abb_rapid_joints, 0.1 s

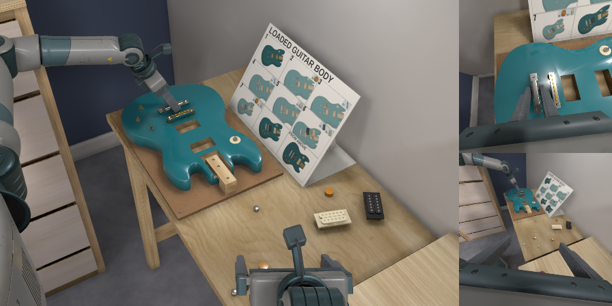R joints 76 37 -38 114 -79 86 -1, 551 -69 368, 14 73 -67, 98 -21 -3, 128. L joints 85 98 -95 95 -97 56 16, 479 750 74, 41 12 -91, 28 -96 0, 25. Torso joints 694. Base. Camera 355 -528 1101, 16 70 -70, 97 -24 -1
T_ROB_R: MoveAbsJ [75.6,37.1,-37.9,114.4,-79.0,86.0,-1.2], vmax, fine, tool0;
T_ROB_R: g_MoveTo 128.0;
T_ROB_L: MoveAbsJ [85.2,98.2,-95.1,95.1,-97.0,55.5,15.9], vmax, fine, tool0;
T_ROB_L: g_MoveTo 25.3;
Set_torso [693.9];
Set_base [0.0,0.0,0.0];

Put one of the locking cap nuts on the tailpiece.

T_ROB_L: MoveAbsJ [86.5,98.7,-91.5,95.7,-96.4,60.5,15.2], vmax, fine, tool0;
